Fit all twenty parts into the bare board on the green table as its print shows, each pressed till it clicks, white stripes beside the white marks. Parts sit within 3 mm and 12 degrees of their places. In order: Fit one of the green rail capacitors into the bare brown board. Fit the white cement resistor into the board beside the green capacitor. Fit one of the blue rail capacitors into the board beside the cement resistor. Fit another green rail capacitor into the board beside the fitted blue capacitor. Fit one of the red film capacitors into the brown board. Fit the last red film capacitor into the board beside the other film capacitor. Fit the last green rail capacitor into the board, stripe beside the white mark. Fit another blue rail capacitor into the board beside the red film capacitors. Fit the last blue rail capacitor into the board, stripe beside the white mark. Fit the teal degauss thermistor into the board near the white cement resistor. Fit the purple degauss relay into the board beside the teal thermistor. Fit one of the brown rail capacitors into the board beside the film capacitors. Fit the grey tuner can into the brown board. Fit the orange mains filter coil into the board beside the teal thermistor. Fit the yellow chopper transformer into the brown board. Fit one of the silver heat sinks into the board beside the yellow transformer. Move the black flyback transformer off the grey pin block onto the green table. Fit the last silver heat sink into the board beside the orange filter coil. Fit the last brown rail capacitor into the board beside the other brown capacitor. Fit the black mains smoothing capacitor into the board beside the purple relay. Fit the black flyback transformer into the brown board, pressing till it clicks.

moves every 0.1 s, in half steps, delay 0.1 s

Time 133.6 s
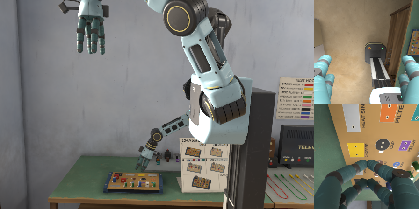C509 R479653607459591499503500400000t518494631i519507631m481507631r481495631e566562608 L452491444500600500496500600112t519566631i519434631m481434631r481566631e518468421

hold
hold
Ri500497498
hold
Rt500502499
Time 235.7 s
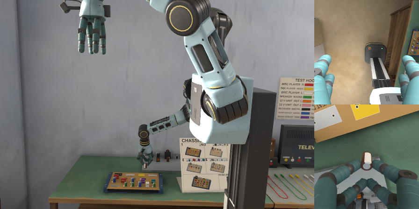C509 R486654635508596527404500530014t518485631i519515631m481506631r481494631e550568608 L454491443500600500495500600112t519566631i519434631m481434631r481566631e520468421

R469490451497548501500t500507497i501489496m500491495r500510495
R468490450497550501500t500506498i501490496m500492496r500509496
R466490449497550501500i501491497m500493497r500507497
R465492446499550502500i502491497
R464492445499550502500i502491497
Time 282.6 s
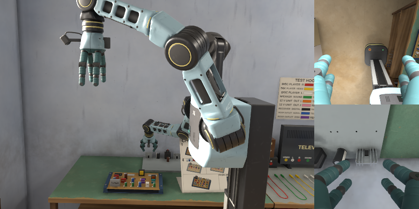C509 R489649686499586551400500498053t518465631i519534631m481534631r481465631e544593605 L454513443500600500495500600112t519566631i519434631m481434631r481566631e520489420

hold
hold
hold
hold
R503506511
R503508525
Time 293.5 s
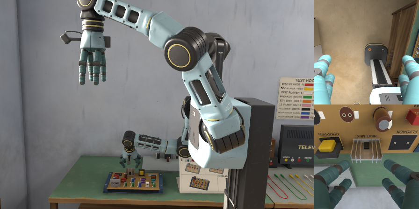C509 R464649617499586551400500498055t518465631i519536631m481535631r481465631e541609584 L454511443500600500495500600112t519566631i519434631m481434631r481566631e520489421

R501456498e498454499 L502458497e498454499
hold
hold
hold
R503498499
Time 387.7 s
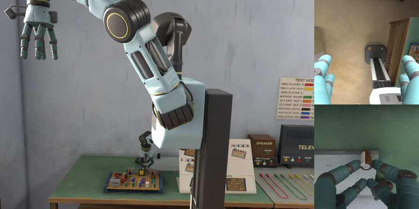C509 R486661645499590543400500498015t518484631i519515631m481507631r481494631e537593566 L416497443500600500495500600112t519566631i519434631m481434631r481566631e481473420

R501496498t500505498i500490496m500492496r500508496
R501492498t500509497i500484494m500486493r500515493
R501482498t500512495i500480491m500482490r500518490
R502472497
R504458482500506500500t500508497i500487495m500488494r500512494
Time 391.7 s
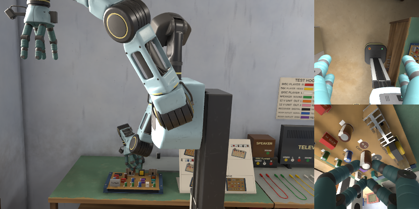C509 R474648599535590474559500581014t518485631i519514631m481506631r481494631e484597543 L416497443500600500495500600112t519566631i519434631m481434631r481566631e482474420

R498504496
R499502497500508500500
hold
hold
hold
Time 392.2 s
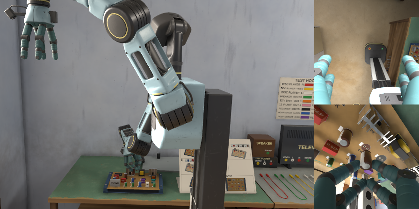C509 R473650598531590470571499571014t518484631i519514631m481506631r481495630e482596543 L416497443500600500495500600112t519566631i519434631m481434631r481566631e482474420

R507508493503504502500
R512516488505506503500
R512524488505506503500
R509526494
R504520498
hold
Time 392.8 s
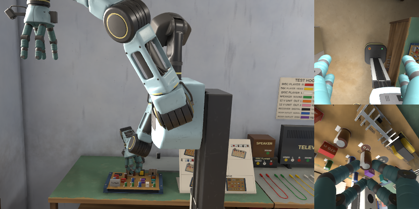C509 R474653597529591471573499569014t518484630i519514631m481506631r481495630e483596541 L416497443500600500495500600112t519566631i519434631m481434631r481566631e482474420

hold
hold
hold
R503500499
R503504499
R503506499
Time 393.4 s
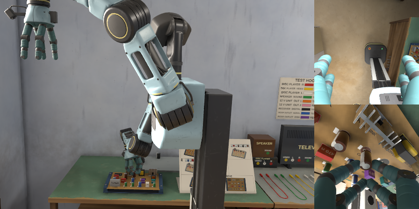C509 R474654597529591471573499569014t518484631i519514631m481506631r481495630e483596541 L416497443500600500495500600112t519566631i519434631m481434631r481566631e482474420

R503508499
R503508499
R503508499
hold
R501506498
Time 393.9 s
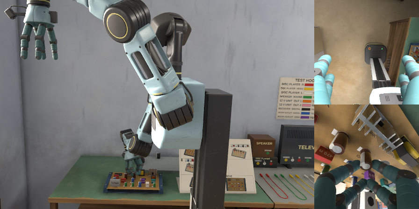C509 R474656597529591471573499569014t518485630i519514631m481506631r481495630e484596541 L416497443500600500495500600112t519566631i519434631m481434631r481566631e482474420

Rt500506499i500489496m500490496r500510496
Rt500507498i500487495m500489495r500511495
Rt500509497i500485494m500487493r500513493
Rt500510496i500483493m500485492r500515492
Rt500511496i500482492m500483491r500517491
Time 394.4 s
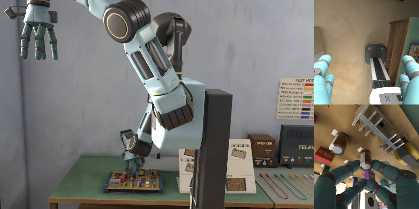C509 R474656597529591471573499568013t518485630i519514631m481506630r481495630e484596541 L416497443500600500495500600112t519566631i519434631m481434631r481566631e482474420

Ri500481491r500517490
Rt500518492i500470483m500473482r500527482
Rt500526485i500461472m500463470r500536470
R503504499t500527485i500460471m500463469r500537469
R503508499
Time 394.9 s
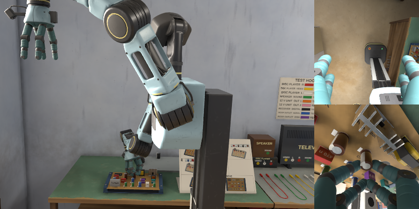C509 R474656597529591471573499568011t518487629i519513630m481505630r481496630e484596541 L416497443500600500495500600112t519566631i519434631m481434631r481566631e482474420

R503510499t500525486
R503514499
R504514500
hold
hold
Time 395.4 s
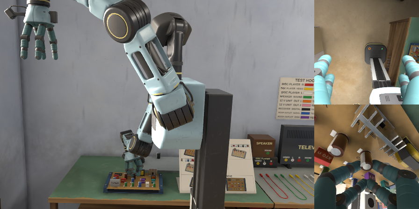C509 R475657597529591471573499568010t518487629i519513630m481505630r481496630e484596541 L416497442500600500495500600112t519566631i519434631m481434631r481566631e482474420

hold
hold
R502504501
R502500501t501519491i500468481m500470479r500530479
Rt500507497i500488495m500489494r500511494
R502498501t500499500i500501500m500501500r500499500
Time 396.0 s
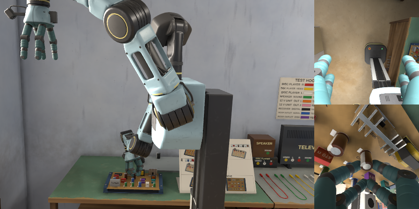C509 R475657597528592471573499568011t518487629i519514630m481505630r481496630e484596541 L416497442500600500495500600112t519566631i519434631m481434631r481566631e482474420

Rt500497500i500503500m500503500r500497500
R502494501t500496500i500505500m500505500r500495500
R503482499t500493501i500506500m500511500r500488500
R502468501t500493501i500504500m500511500
R507462511498496499500t500496501i500501500r500491500
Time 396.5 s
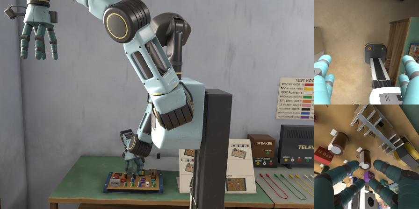C509 R475656597529591471573499568024t518480630i519520631m481513631r481487630e484596541 L416497443500600500495500600112t519566631i519434631m481434631r481566631e482474420

R511462521497492501500t500502501
R511474521497492501500m500502501r500497501
hold
R504494505
Ri500500501
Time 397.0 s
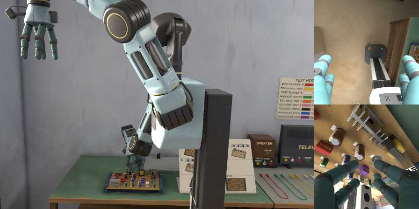C509 R476650600530591471570500571024t518480631i519520630m481520631r481480631e484597543 L416497443500600500495500600112t519566631i519434631m481434631r481566631e482474420

hold
hold
R507496511498486499500
R512494522498472499500
R517492534498460496500e511506521
R517492537498454496500e503502518
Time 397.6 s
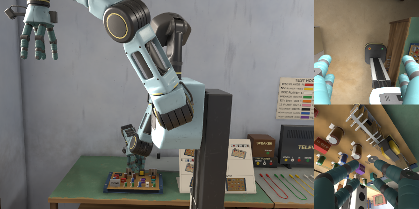C509 R477650602533591473564500577024t518480631i519520631m481520631r481480631e484597545 L416497443500600500495500600112t519566631i519434631m481434631r481566631e482474420

R518494539498452496500e495498516
R518494539498452496500e490496513
R517494541498454496500e489496510
R519494542498454496500e492498509
R519494545499454494500e503502511
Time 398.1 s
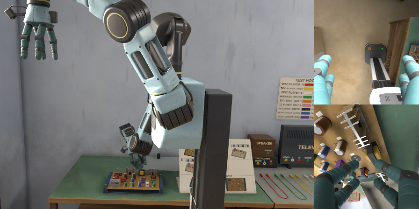C509 R480648611542589484535500593023t518480631i519520631m481520631r481480631e484597548 L416497443500600500495500600112t519566631i519434631m481434631r481566631e482473420

R519496545500454496500t501494500i500505500m500505500r500495500
R519496545500454496500m500506500
R519498545500454496500
R519498545500452496500
R518498547500452496500
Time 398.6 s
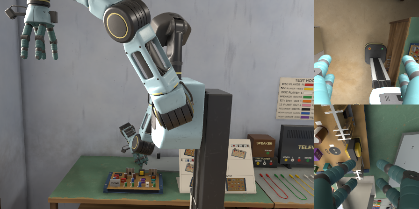C509 R484648620548588498504500600034t519475631i519525631m481525632r481475632e486598551 L416497443500600500495500600112t519566631i519434631m481434631r481566631e482473420

R520498548500452496500
R521496550500454496500
R521498550502454497500
R520498552502454497500
R520498555502454497500
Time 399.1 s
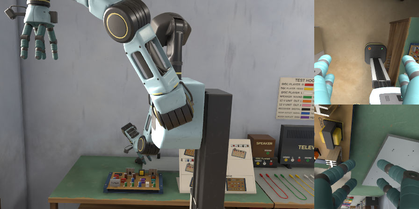C509 R487647630549586513474500597034t519474631i519525631m481526632r481475632e493600554 L416497443500600500495500600112t519566631i519434631m481434631r481566631e482474420

R522498556503454495500
R520500559503452495500
R519500561504452498500
R518500565504452498500
R519500568504454498500
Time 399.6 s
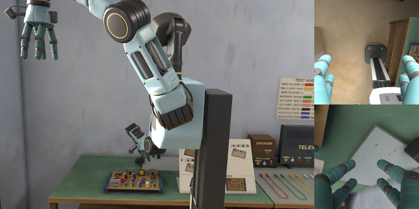C509 R491648643544584531442500581034t519474631i519525631m481526631r481475632e501601558 L416497443500600500495500600112t519566631i519434631m481434631r481566631e482474420

R520502574504454498500
R523502577504454498500
R524504583504452498500
R530504589504452498500
R535506599506452499500
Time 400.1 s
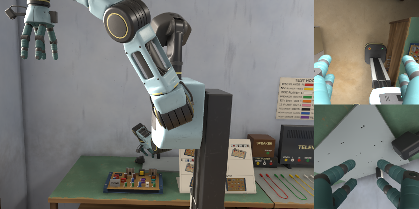C509 R494648658535583544421500561034t519474631i519525631m481526631r481475632e509600565 L416497443500600500495500600112t519566631i519434631m481434631r481566631e482474420

R542508608506454499500
R547510611506460499500
R547512607504468500500
R542512592504476500500
R536512571502484501500
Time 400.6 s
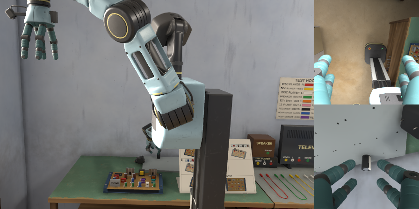C509 R501651680521581555406501535034t519474631i519525631m481526631r481475632e516596578 L416497443500600500495500600112t519566631i519434631m481434631r481566631e482474420

R523508542502490501500
R513502520
hold
hold
hold
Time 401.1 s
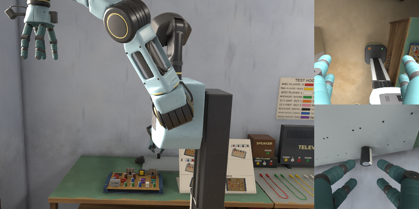C509 R505652689516580557404500527034t519474631i519525631m481526631r481475632e518592586 L416497443500600500495500600112t519566631i519434631m481434631r481566631e481474420

hold
R505500508
R508502517
R513506532
R516512538
R515522533
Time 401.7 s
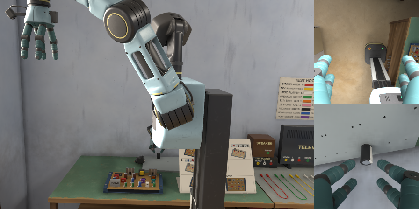C509 R506653692516580557404500527034t519474631i519525631m481526631r481475632e517590589 L416497443500600500495500600112t519566631i519434631m481434631r481566631e481474420

R511530521
R506530509
R502524501
R501516498
hold
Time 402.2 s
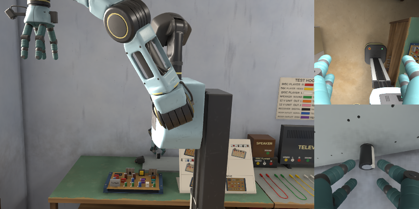C509 R507658697516580557404500527034t519474631i519525631m481526631r481475632e513586595 L416497443500600500495500600112t519566631i519434631m481434631r481566631e482474420

hold
Rt500505500i500494500m500494500r500506500
hold
Rt500505500m500494500
Rt500503499i500495498m500495498r500505498
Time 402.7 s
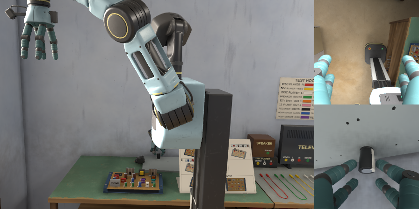C509 R507660697516580557404500527030t519477631i519523631m481524632r481477632e512585596 L416497443500600500495500600112t519566631i519434631m481434631r481566631e482474420

Rt500508498i500487496m500487496r500513496
Rt500515495i500477491m500478491r500522491
Rt500519492i500472486m500474487r500526487
Rm500482490r500518490
Rt500519492i500471486m500485492r500515492
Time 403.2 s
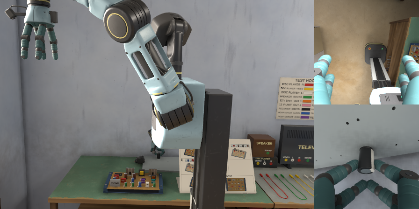C509 R507660697516580557404500527019t519481631i519517631m481506627r481494627e512585596 L416497443500600500495500600112t519566631i519434631m481434631r481566631e482474420

hold
hold
hold
Rt499518493i500472487m500486493r500514493e512494507
Re521488511
Rt500517493i500473487m500487493r500513493e528482515
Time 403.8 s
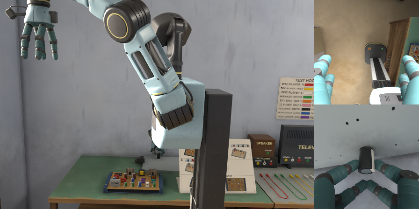C509 R507660697516580557404500527019t519482630i519517631m481506627r481495627e513585596 L416497443500600500495500600112t519566631i519434631m481434631r481566631e482474420

R504490498
R504482498e529488506
R496472488t500516494e535498493
R486464477e540508480
R474464454
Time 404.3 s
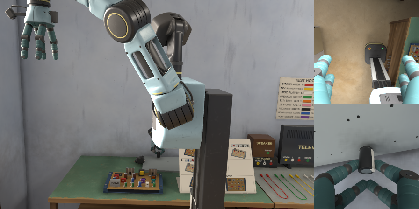C509 R507657696517580557404500528019t519482630i519517631m481506627r481495627e519583597 L416497443500600500495500600112t519566631i519434631m481434631r481566631e482473420

R465466431m500488493
R457468410
R452466395
R453466386500498500500
R458468381
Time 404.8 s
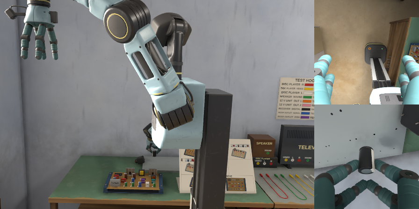C509 R499650681516580557404500527019t519482630i519517631m481506627r481495627e528588587 L416497443500600500495500600112t519566631i519434631m481434631r481566631e481474420

R464470379
R469472378500498500500
R472472377
R473474376500498500500
R474476374
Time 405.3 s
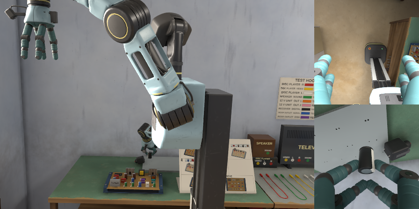C509 R492645659516580558403500526019t519482630i519517631m481506627r481495627e536592571 L416497443500600500495500600112t519566631i519434631m481434631r481566631e481474420

R478480371500498500500
R481484371
R484488370500498500500
R485492371
R485498371e521484428
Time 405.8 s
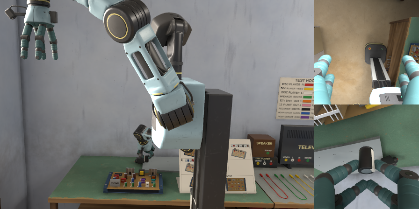C509 R488641630514580558403500524019t519482630i519517631m481506627r481495627e541593555 L416497443500600500495500600112t519566631i519434631m481434631r481566631e481474420

R485506376e529478450
R487514379499498502500e535474477
R491524396e532478489
R496534415e522486488
R497538440e508492491
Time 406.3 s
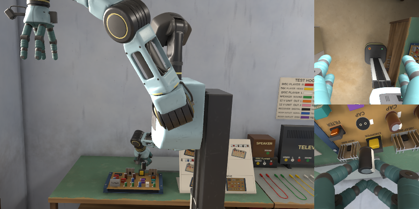C509 R485643606513580559403499523019t519482630i519517631m481506627r481495627e548589546 L416497443500600500495500600112t519566631i519434631m481434631r481566631e481474420

R499536460e503496499
R501524479e503498507
hold
R502504497
hold
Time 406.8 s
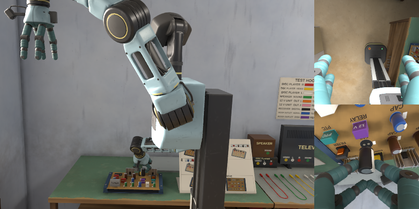C509 R485648600513580558403499523019t519482630i519517631m481506627r481495627e549588545 L416497443500600500495500600112t519566631i519434631m481434631r481566631e481474420

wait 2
R505502508
R507506516500502500500
R507514519500504500500
R506520518
R504520509
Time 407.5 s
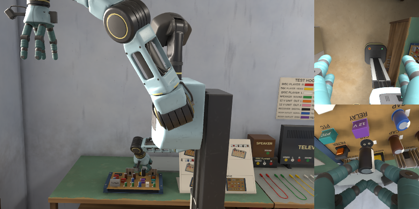C509 R486649601514580558403500524019t519482630i519517631m481506627r481495627e549588546 L416497443500600500495500600112t519566631i519434631m481434631r481566631e481474420

R502518504
R502512501
hold
hold
R503500499
